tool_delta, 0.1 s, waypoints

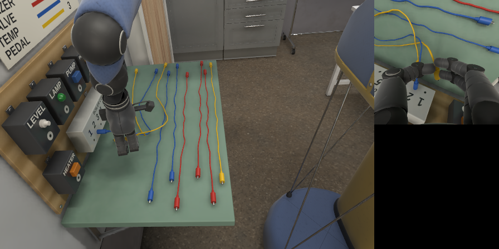R -220 507 503, -13 96 25, 18 27 -95, 1, tips 0 -14 158, 15 4 159, -15 16 161. Base. Camera 1410, -6 67 74, 100 9 0

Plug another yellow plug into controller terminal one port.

R482489506506502520499t500515491i500489493m500485493 B500500500
